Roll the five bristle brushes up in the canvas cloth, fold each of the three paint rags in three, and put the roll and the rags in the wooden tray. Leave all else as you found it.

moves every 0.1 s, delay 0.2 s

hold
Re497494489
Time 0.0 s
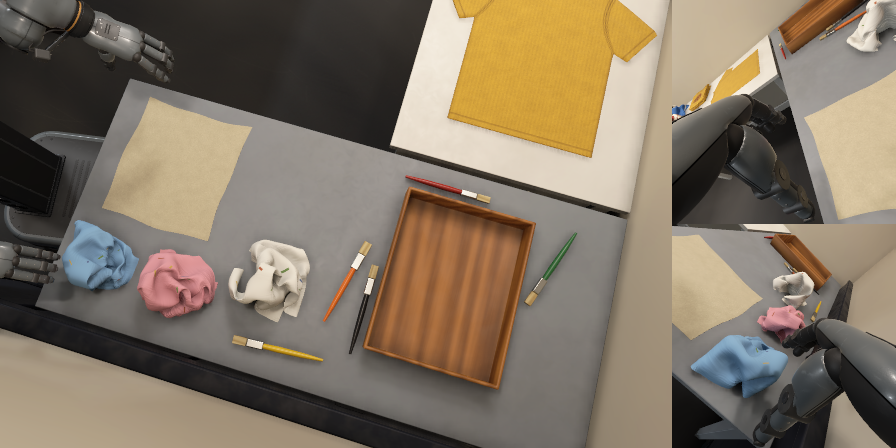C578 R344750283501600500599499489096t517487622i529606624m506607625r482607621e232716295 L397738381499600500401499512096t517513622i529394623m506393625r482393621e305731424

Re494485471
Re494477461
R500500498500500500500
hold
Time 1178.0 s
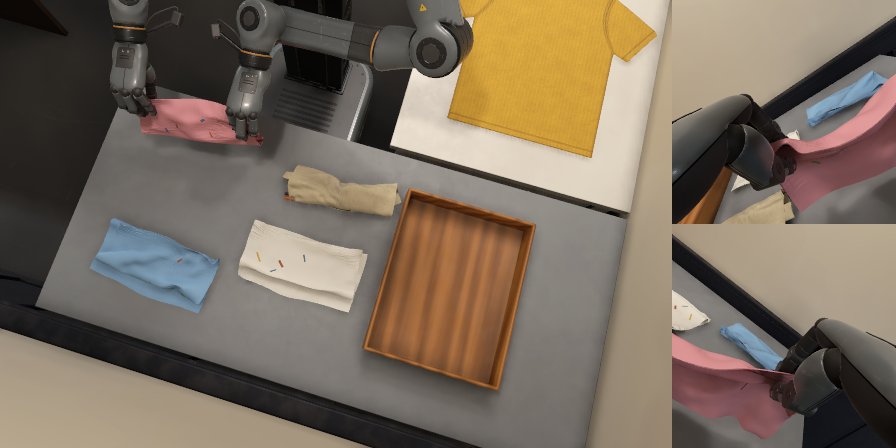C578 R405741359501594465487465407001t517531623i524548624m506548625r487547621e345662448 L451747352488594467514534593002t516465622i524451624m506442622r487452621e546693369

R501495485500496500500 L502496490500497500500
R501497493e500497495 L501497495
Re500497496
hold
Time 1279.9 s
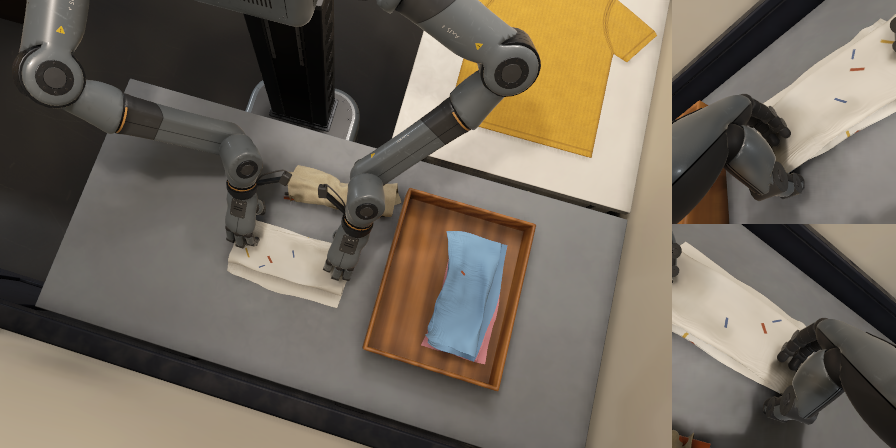C578 R454785310509599506470509405050t517514624i527580625m506580624r484580621e385682347 L501786293496599510529492595050t517486623i527420625m506420624r484420621e572689359

R476501508e481494506 L476500508
R477501508e482494506 L476501508
R478501507e483494506 L478501508
R482501505 L483501506
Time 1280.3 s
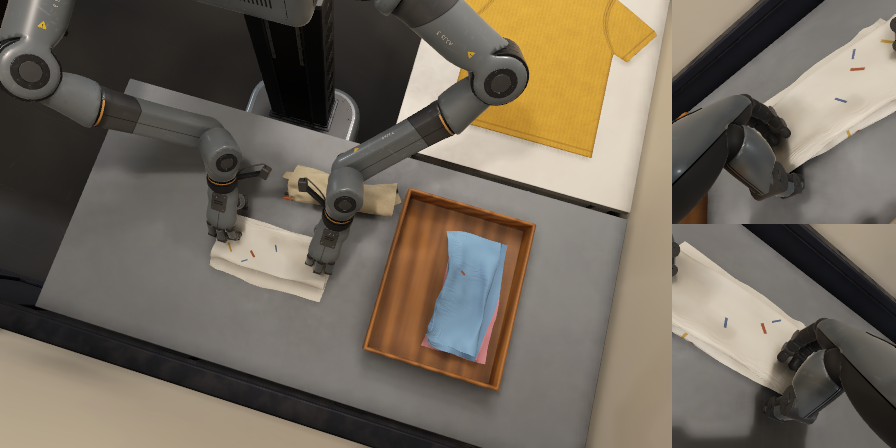C578 R445785312509599506470508405050t517514624i527580625m506580624r484580621e377679349 L492786296496599510529492595050t517486623i527420625m506420625r484420621e569694357

R488501504 L488501504
R494501502
L498501501
Rm500501501 Lm500498500
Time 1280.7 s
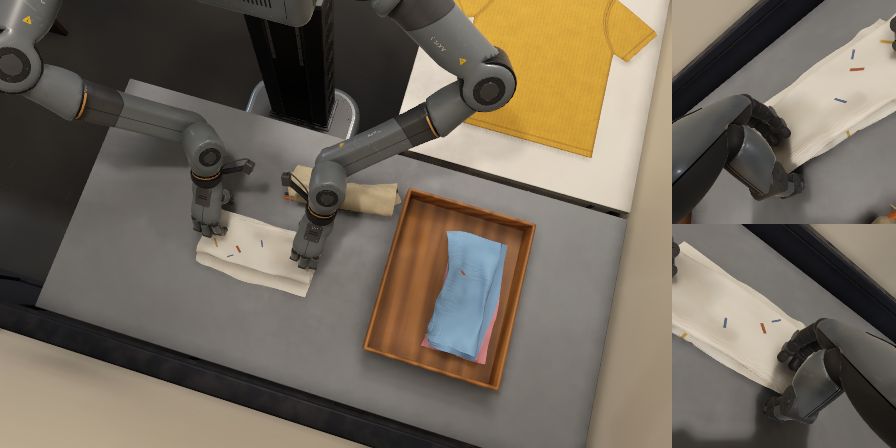C578 R436785315509599506470508405050t517514624i527580625m506580624r484580621e371677352 L483786299496599510529492595050t517486623i527420625m506420625r484420621e566699356

L500501500
R499501500 L500501500
R495501502m500502500 L496501501
R490501504 L490501504
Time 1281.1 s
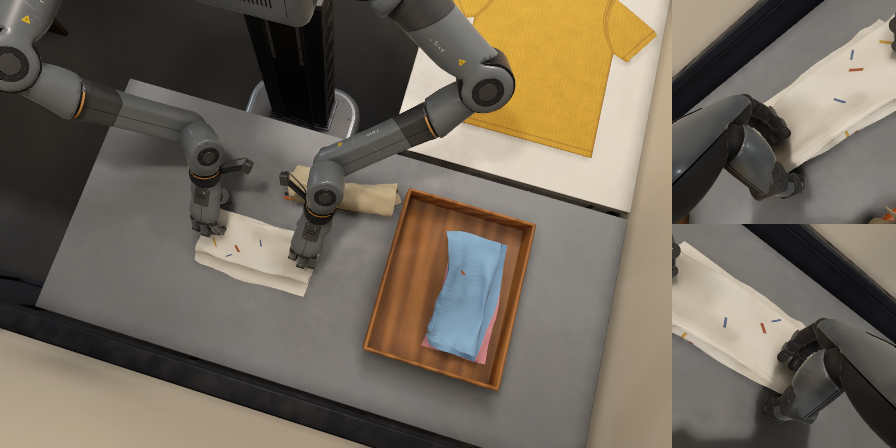C578 R436785315509599506470508405050t517513624i527580625m506580625r484580621e371677352 L483786299496599510529492595050t517486623i527420625m506420624r484420621e566699356

R482501506 L482501507m500499501
R475501509 L476501509
R471501510e474502519 L471501511
R470501510e474501520 L470501512
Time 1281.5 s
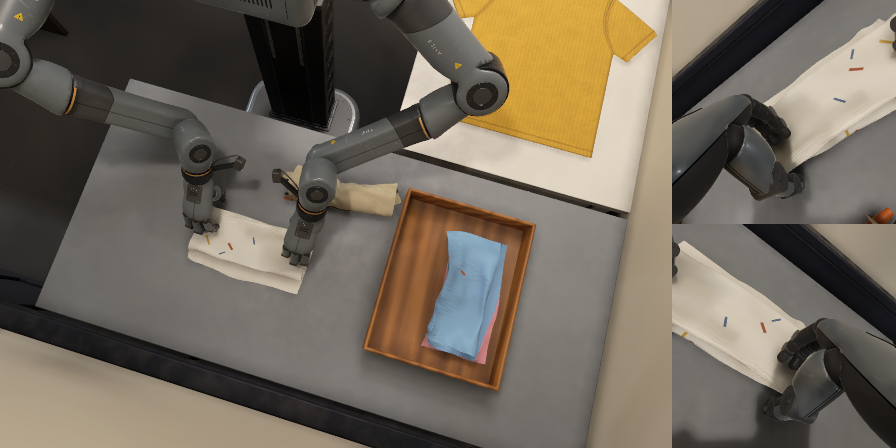C578 R430785317509599506470509405050t517513624i527580625m506581624r484580621e367677354 L477786301496599510529492595050t517486623i527420625m506420624r484420621e564702356

R469502511m500500501e476499520 L470501511
R469502511e474501525 L470501511
R469501512 L469501511
R469502512 L469501512
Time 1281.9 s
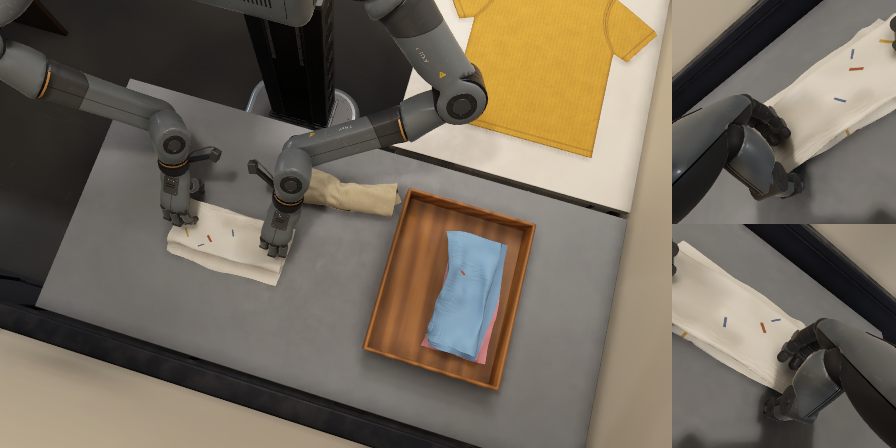C578 R418785322509599506470508405050t517513624i527580625m506580624r484580621e356676362 L465785306496599510529492595050t517486623i527420625m506420625r484420621e557709355

R470502512 L470501512e479513495
R470502512e480498527 L471501512
R472502515e481501530 L474501515
R475502520e484496526 L477501520
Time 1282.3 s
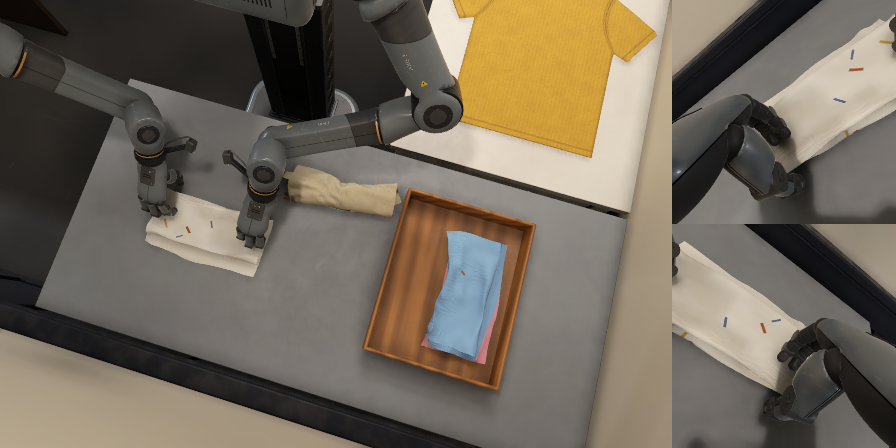C578 R406785326509599506470508405050t517513624i527580625m506580625r484580621e347674372 L453785311496599510529492595050t517486623i527420625m506420625r484420621e548715353

R480502524 L482501524
R487502527m500501500e488500525 L488501527
R494502528e490504525 L495501528m500501500
R499502527501500500500e494505519 L499501527
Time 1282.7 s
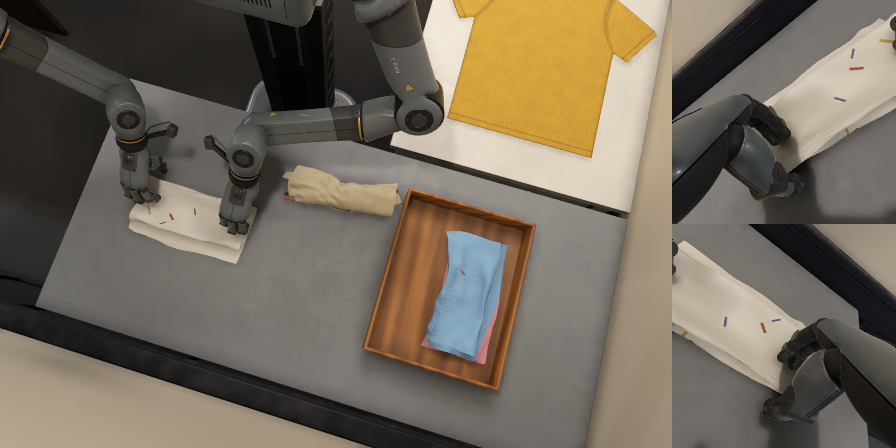C578 R395785335509599506470508405050t517513624i527580625m506581625r484580621e339673383 L442785320496599510529492595051t517486623i527420625m506419625r484420621e541720354

R501502521 L502502521
R502502514 L502501513
R501502507 L502501506m500501500
Rm500499501
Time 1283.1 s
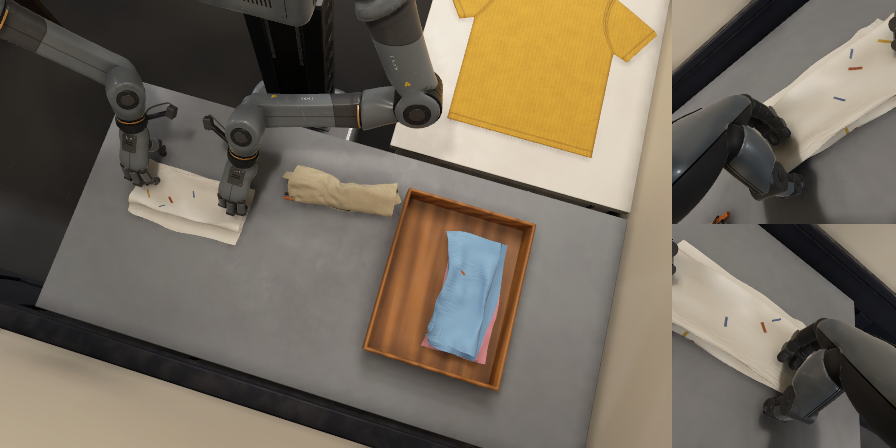C578 R395785344509599506470508405051t517513624i527580625m506581624r484580621e336675392 L442785330496599510529492595050t517486623i527420625m506419625r484420621e541722358

Lm500502500
Rm500498501
hold
L500501500
Rm500499500 B499500500
B498500500
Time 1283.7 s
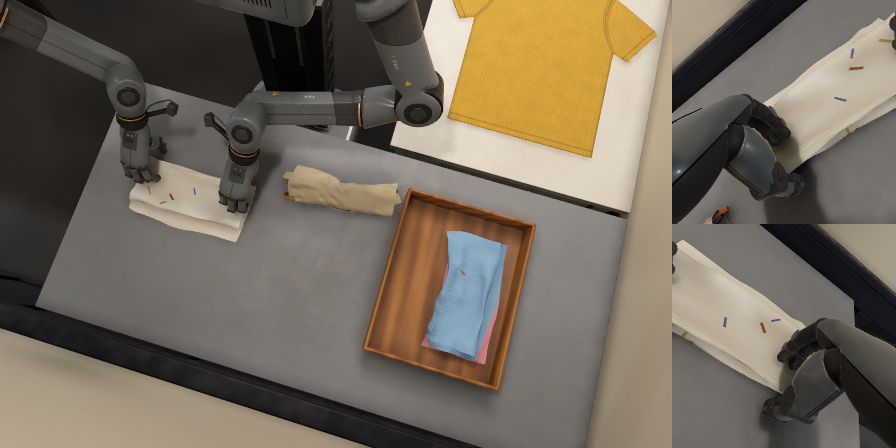C578 R395785346509599506470508405050t517513624i527580625m506580625r484580621e336675392 L442785331496599510529492595050t517486623i527420625m506420625r484420621e541723359

B496500500
B495500500
Lm500500499 B494500500
B493500500
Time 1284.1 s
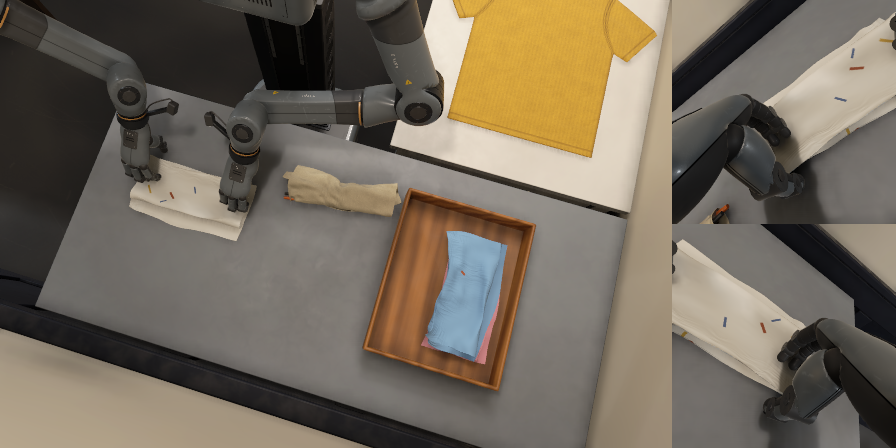C578 R395785347509599506470508405050t517513624i527580625m506580624r484580621e336675393 L442785332496599510529492595050t517486623i527420625m506420625r484420621e542723360

B491500500
Lm500500501 B490500500
B490500500
Lm500500501 B490500500
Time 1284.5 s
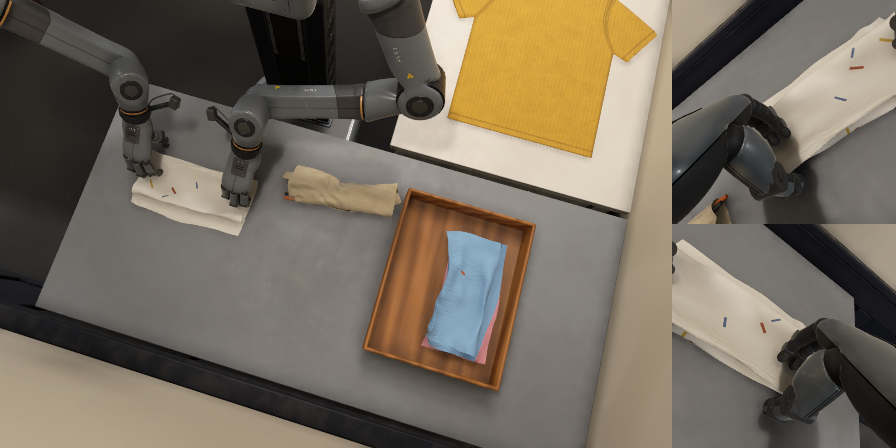C578 R396785350509599506470508405050t517513624i527580625m506580624r484580621e337675396 L443785335496599510529492595050t517486623i527420625m506420624r484420621e542723363

B490500500
B490500500
B491500500
B491500500
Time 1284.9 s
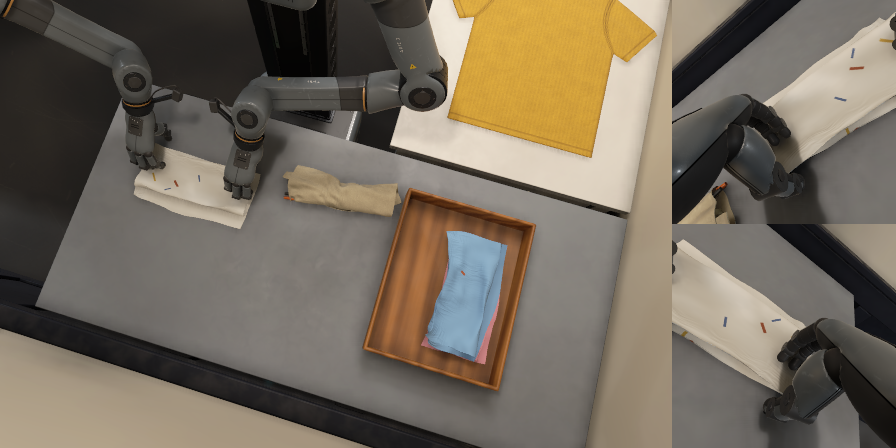C578 R397785355509599506470508405050t517513624i527580625m506580624r484580621e338675401 L444785340496599510529492595050t517486623i527420625m506420625r484420621e544723367

B492500500
B492500500
B494500500
Lm500501500 B495500500
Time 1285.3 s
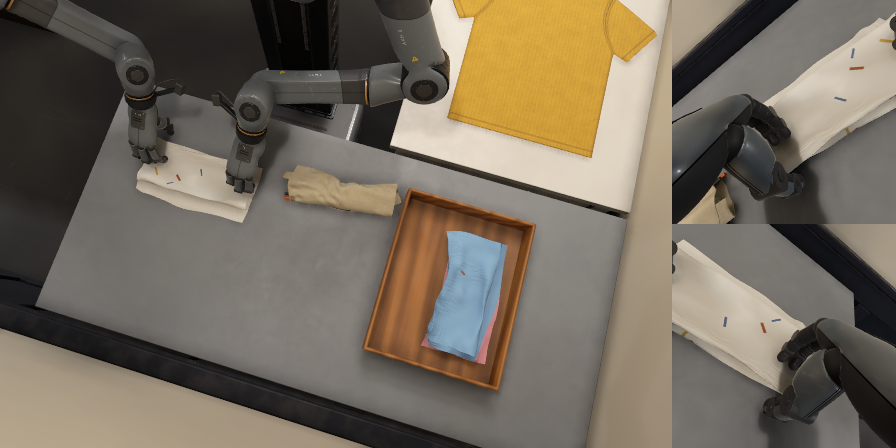C578 R398785358509599506470508405050t517513624i527580625m506580624r484580621e339675404 L446785343496599510529492595050t517486623i527420625m506420625r484420621e545723371

L500501500
B498500500
hold
B499500500
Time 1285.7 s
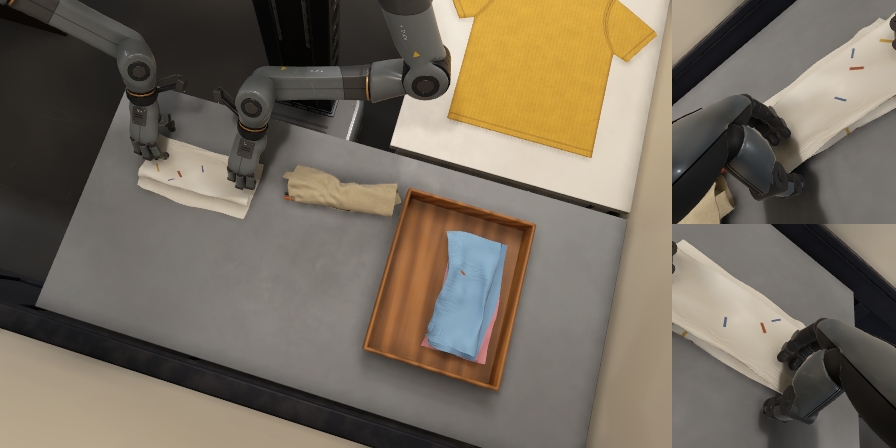C578 R399785360509599506470508405050t517513624i527580625m506580624r484580621e340675407 L446785345496599510529492595050t517486623i527420625m506420625r484420621e545723373

Rm500500501 B498500500
B496500500
B495500500
B494500500
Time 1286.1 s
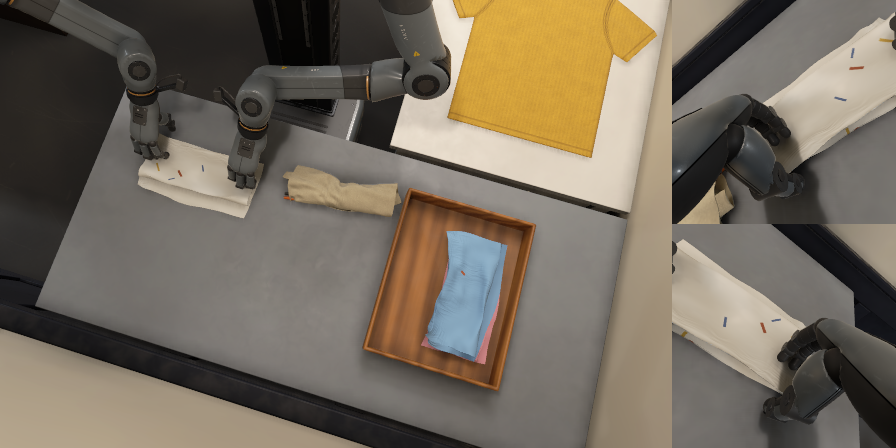C578 R399785361509599506470508405050t517513624i527580625m506580625r484580621e340675407 L446785346496599510529492595050t517486623i527420625m506420624r484420621e545723374

B492500500
B491500500
B491500500
Rm500499500 B491500500
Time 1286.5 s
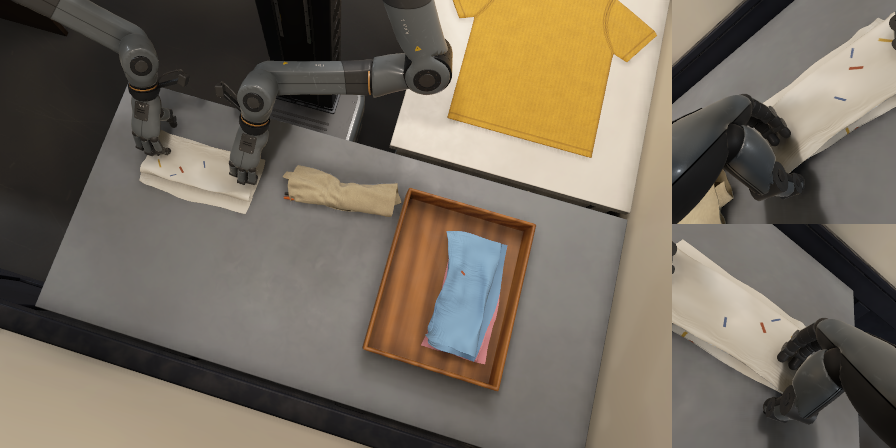C578 R400785364509599506470508405050t517513624i527580625m506581625r484580621e341675410 L447785349496599510529492595050t517486623i527420625m506420624r484420621e546723377

B490500500
B490500500
B490500500
B490500500
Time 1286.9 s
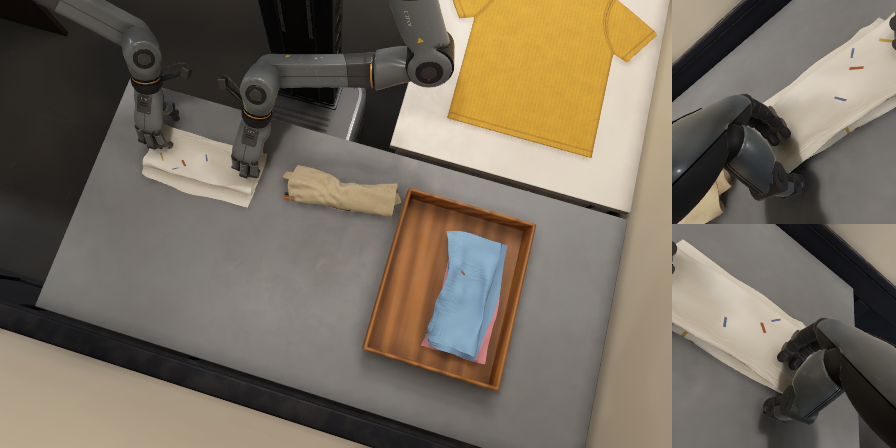C578 R401785367509599506470508405050t517513624i527580625m506580625r484580621e342675414 L448785352496599510529492595050t517486623i527420625m506420624r484420621e547723381

B490500500
B490500500
B491500500
B492500500
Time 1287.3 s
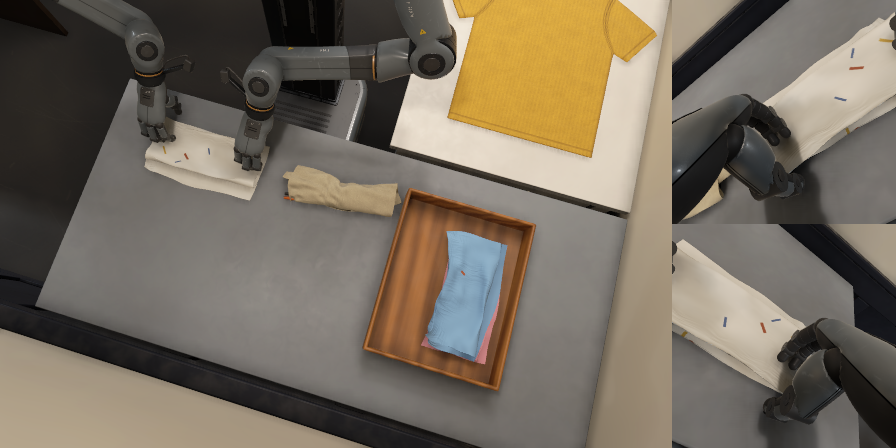C578 R402785372509599506470508405050t517513624i527580625m506580624r484580621e343675418 L449785357496599510529492595050t517486623i527420625m506420624r484420621e549723385

B493500500
B494500500
Lm500501501 B496500500
B497500500
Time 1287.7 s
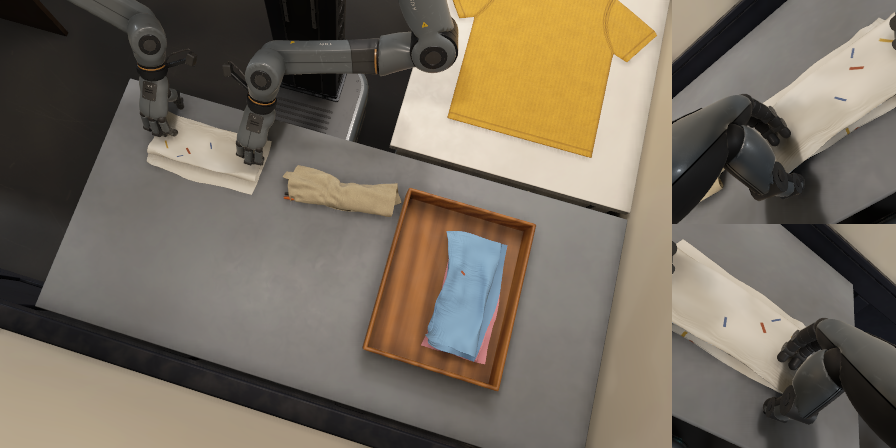C578 R403785375509599506470508405050t517513624i527580625m506580624r484580621e344675422 L450785360496599510529492595050t517486623i527420625m506420624r484420621e550723388

B498500500
Lm500501500
Rm500499501 B498500500
B497500500
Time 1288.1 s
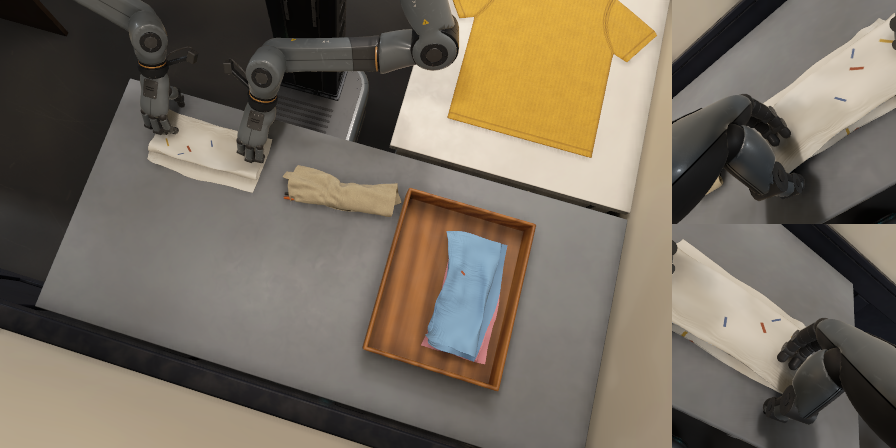C578 R403785377509599506470508405050t517513624i527580625m506580624r484580621e345675423 L451785362496599510529492595050t517486623i527420625m506420625r484420621e550723390

B495500500
B493500500
B492500500
Rm500499500 B491500500
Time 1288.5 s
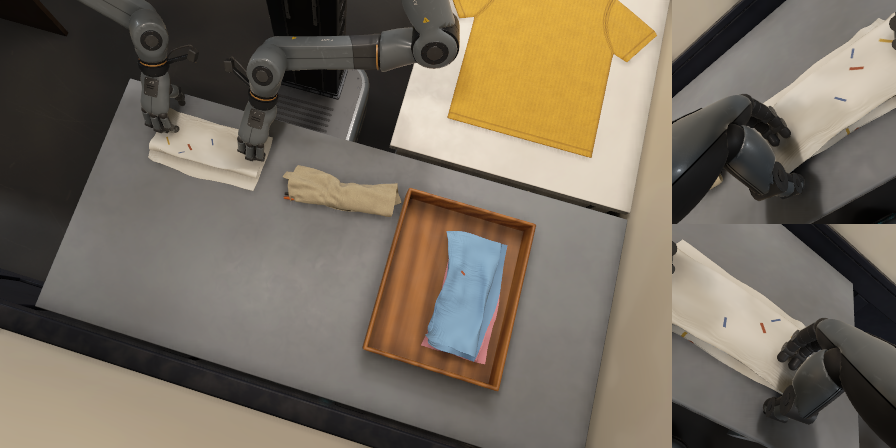C578 R404785378509599506470508405050t517513624i527580625m506580625r484580621e345675424 L451785363496599510529492595050t517486623i527420625m506420625r484420621e550723391

B491500500
Lm500500499 B490500500
B491500500
B492500500
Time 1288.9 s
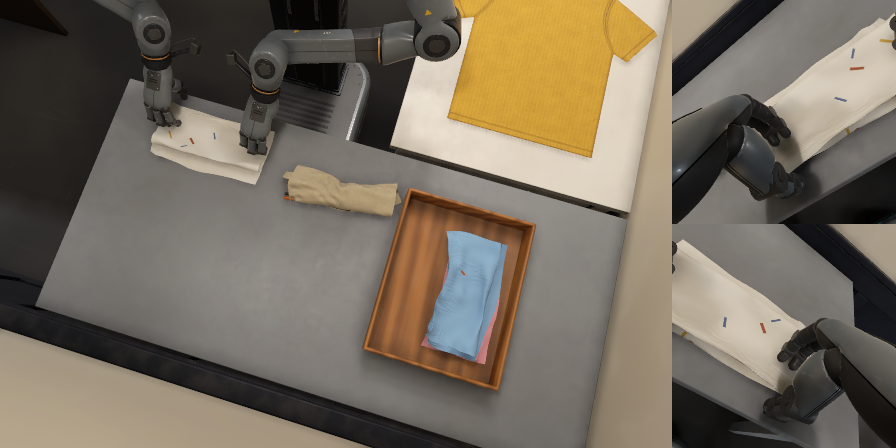C578 R405785382509599506470508405050t517513624i527580625m506579625r484580621e346675428 L452785367496599510529492595050t517486623i527420625m506420625r484420621e551723395

Lm500500501 B493500500
Rm500500501 B494500500
B496500500
hold
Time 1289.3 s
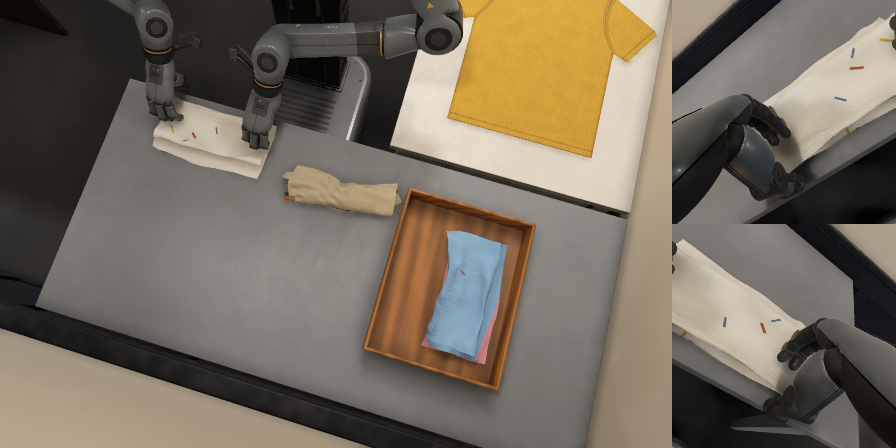C578 R406785385509599506470508405050t517513624i527580625m506579624r484580621e347675431 L453785370496599510529492595050t517486623i527420625m506420624r484420621e552723398

hold
hold
R500501500
Rm500501500 L500501501
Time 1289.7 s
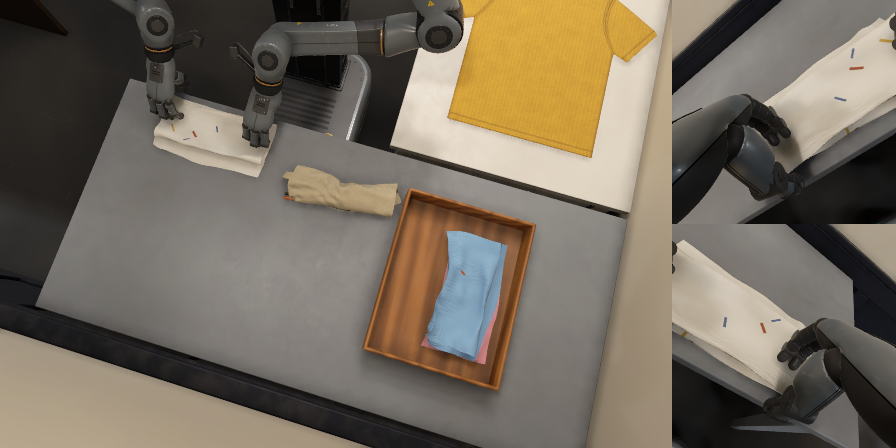C578 R406785386509599506470508405050t517513624i527580625m506580625r484580621e347675432 L453785371496599510529492595050t517486623i527420625m506420625r484420621e553723399

R501503502499500500500 L501501503500500500500
R501504503498500501500 L501502504499500500500
R502504505497500501500 L502503505497500501500
R502504506496500501500 L502503505495500502500
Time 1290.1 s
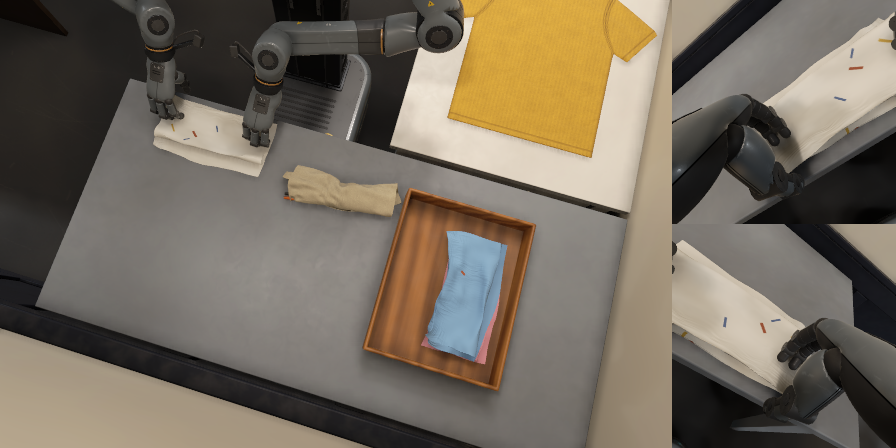C578 R406785386509600504470507405050t517513624i527580625m506581624r484580621e347675433 L454785372496599509529492595050t517486623i527420625m506420625r484420621e553723399

R502505506494500502500 L502504505492500502500
R501506504491500503500 L502505504490500503500
R501506504489500503500m500498500 L501506503489500504500m500501500
R501507503488500503500e503522514 L501506503488500504500
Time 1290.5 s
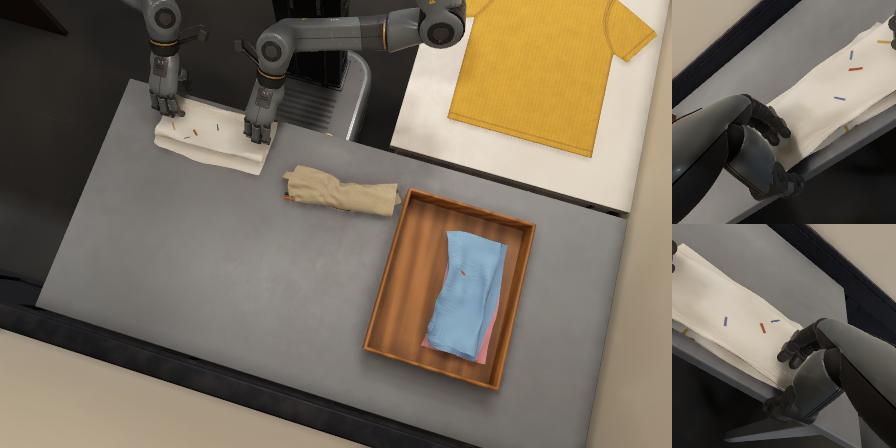C578 R407786388505600495470497405051t517513624i527580625m506582624r484580621e347678434 L454786373493600499530503595050t517486623i527420625m506419625r484420621e554723402

R501507502488500504500e505523512 L501506503488500504500
R501507503488500504500m500498501e506520505 L501506502488500504500m500501500
R501506502489500503500m500497501 L501506501489500503500
R500505501492500502500 L500505501492500503500
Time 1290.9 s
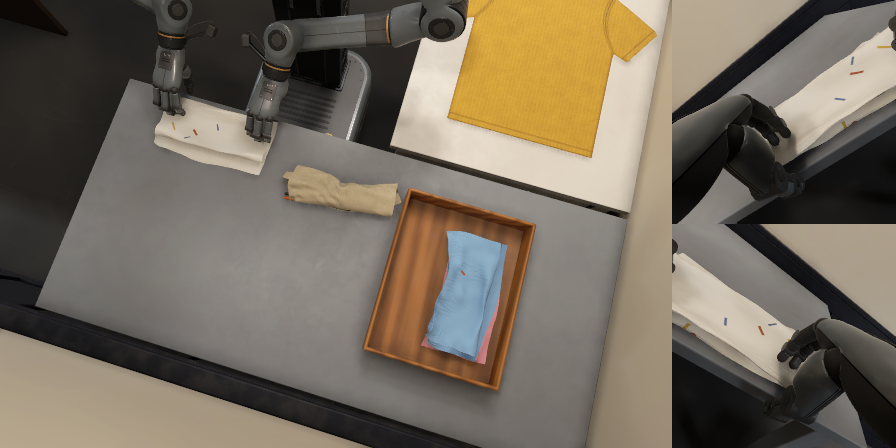C578 R407787388499597477471478407051t517514624i527580625m506582624r484580621e349687439 L454788374487597481529522593051t517487624i527420625m506419625r484420621e555724406

R500504501496500501500m500496500 L500503501496500502500
R500503500 L500502500
Lm500502500
Rm500496500
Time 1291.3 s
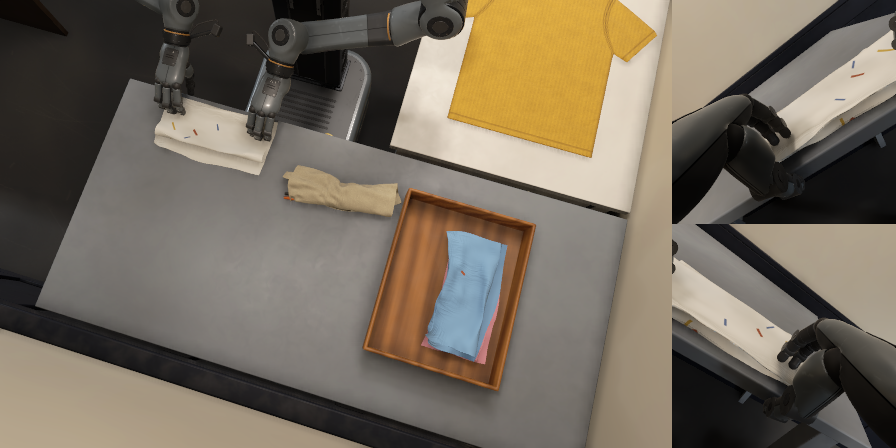C578 R407788389496594466472467410051t517514624i527580625m506582625r484580621e351692440 L454789374484594471528533590051t517487624i527420625m506419625r484420621e555725408

Rt500503500i500497500m500498500r500497500 Li500503500m500504500r500503500
R501503501500500500500t500505500i500495500m500499500r500495500 L500502501499500500500i500505500m500505500r500505500
R501503503499500500500i500495500 L500502502498500500500t500499500i500505500
R501502504498500500500t500504500i499495500m500499500r500495500 L501502503498500501500t500499500i499506500m500505500r500505500
R502502504497500501500t500504500i499494500m500499500r500495500 L501501504497500501500t500499500i499506500m500501500r500505500
R502502503496500501500t500504500i499494500r500495500 L501502505496500501500t500501500i499506500m500499500r500505500
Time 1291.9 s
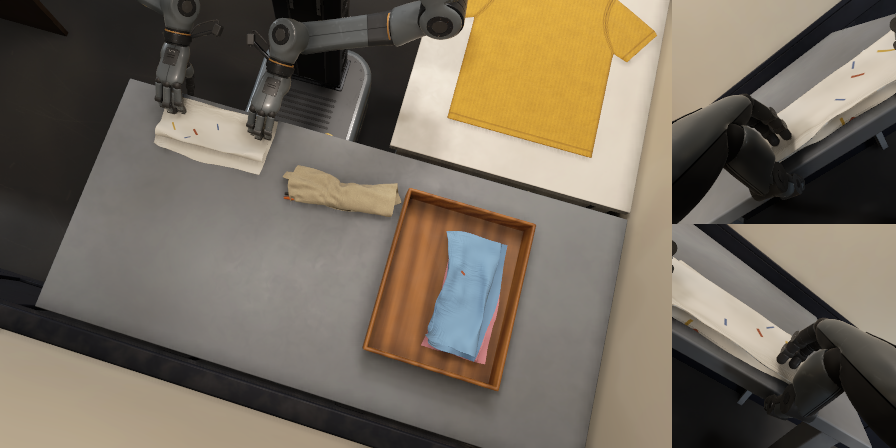C578 R407788389496594465472466410046t517517624i526576625m506583625r485577621e351693440 L454789374484594469528534590048t517487624i526424625m506420625r485424621e555725409

R502502504495500501500t500504500i499493500r500495500 L501502505495500502500t500501500i499507500m500499500r500505500
R502502504495500502500t500504500i499493500r500495500 L502501504495500502500i499508499r500505500
R501502504495500502500t500504500i499492499r500495500 L502501504495500502500i499508499r500506500
R502502505494499502500t500504500i499491499r500495500 L501502505493500502500i499508499r500506500e498500499
